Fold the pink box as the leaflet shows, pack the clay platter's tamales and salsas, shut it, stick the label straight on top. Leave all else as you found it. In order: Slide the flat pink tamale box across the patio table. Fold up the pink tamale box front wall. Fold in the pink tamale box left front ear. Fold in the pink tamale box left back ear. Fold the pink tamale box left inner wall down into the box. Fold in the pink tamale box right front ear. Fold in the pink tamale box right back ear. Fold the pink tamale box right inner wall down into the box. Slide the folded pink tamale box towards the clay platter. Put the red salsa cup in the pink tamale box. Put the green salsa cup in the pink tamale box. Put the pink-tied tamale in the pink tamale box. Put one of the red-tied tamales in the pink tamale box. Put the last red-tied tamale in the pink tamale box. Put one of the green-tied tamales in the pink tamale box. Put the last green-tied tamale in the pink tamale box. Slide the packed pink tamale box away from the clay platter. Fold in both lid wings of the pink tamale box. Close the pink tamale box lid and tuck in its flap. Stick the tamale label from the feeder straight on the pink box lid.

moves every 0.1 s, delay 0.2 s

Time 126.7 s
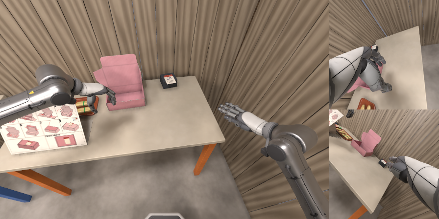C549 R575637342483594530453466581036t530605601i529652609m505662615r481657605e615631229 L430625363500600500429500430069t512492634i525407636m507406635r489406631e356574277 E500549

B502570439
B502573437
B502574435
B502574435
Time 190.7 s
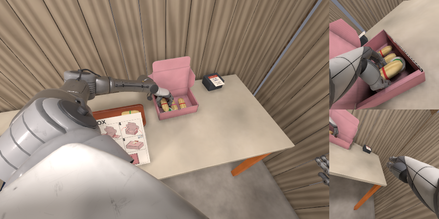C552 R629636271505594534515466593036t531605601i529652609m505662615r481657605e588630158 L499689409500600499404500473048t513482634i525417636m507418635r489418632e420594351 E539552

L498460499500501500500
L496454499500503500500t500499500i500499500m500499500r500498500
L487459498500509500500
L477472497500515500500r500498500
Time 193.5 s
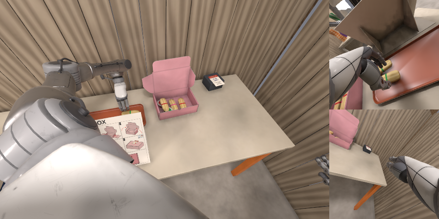C552 R629636271505594534515466593036t530605601i529652609m505662615r481657605e589630158 L433677396500600499471501596052t513483634i524415636m507415635r489414631e411583351 E539552

L502501499501501499500
L510508499502505494500e507504502
L519516500503508490500
L520523500503508490500
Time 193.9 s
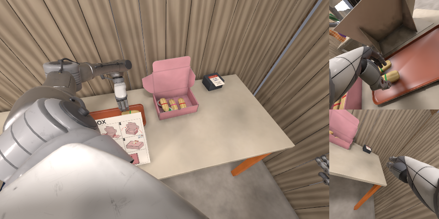C552 R629636271505594534515466593036t531605601i529652609m505662615r481657605e589630158 L434678397501600500473501596052t513483634i524415636m507415635r489414631e412584351 E539552

L515527499502506493500
L508527499501503496500
L503525499
L500520499
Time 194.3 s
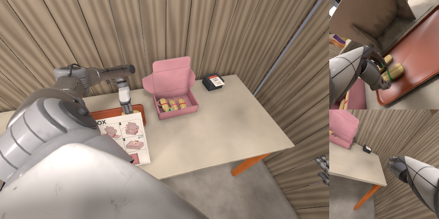C552 R629636271505594534515466593036t530605601i529652609m505662615r481657605e589630158 L441688397514599502483501598052t513483634i524415636m507415635r489414631e420593351 E539552

L499514499
L500507499
hold
hold
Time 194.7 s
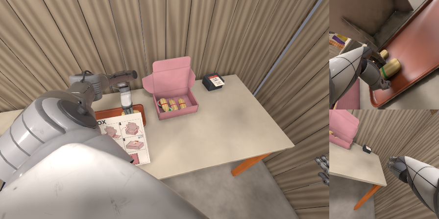C552 R629636271505594534515466593036t530605601i529652609m505662615r481657605e589630158 L441696397515599502483501598052t513483634i525415636m507415635r489414631e426597352 E539552

Lt500498500i500502500m500502500r500502500
Lt501495500i500505500m500505500r500505500
Lt501492500i500509500m500508500r500509500
Lt502490500i500512500m500510500r500510500
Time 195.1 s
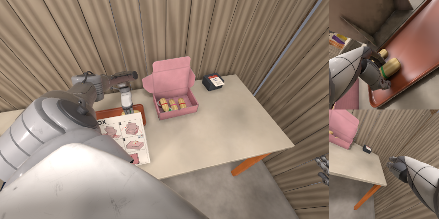C552 R629636272505594534515466593036t530605601i529652609m505662615r481657605e589630158 L442696397514599502483501598049t513482634i525415636m507417635r489416631e427598352 E539552

Lt500499500i500502500m500501500r500505500
Lt500495499i500501499m500500499
Lt501488498i500503499m500501499r500502499
Lt501486497i500506499m500503499
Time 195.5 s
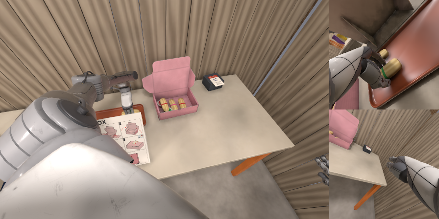C552 R629636272505594534515466593036t530605601i529652609m505662615r481657605e589630158 L442696397514599502483501598042t514478634i525420636m507421635r489423632e427598352 E539552

L499499499t501487497m500504499
L499494499t501486497i499509498m500506498r500502500
L499486499t501487498
L499473499t501487498m500506499
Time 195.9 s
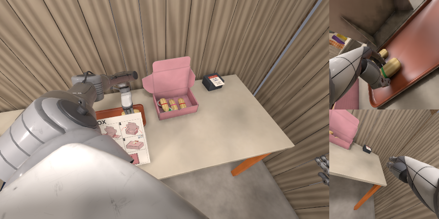C552 R629636272505594534515466593036t530605601i529652609m505662615r481657605e589630158 L442696397514599502483501598040t514476634i525420635m507420635r489422631e426597352 E539552

L500464498t501486497i500508499r500503499
L500459498t501485497i500507499e474472501
L500461498t501485497
L500475498t501485497r500502500
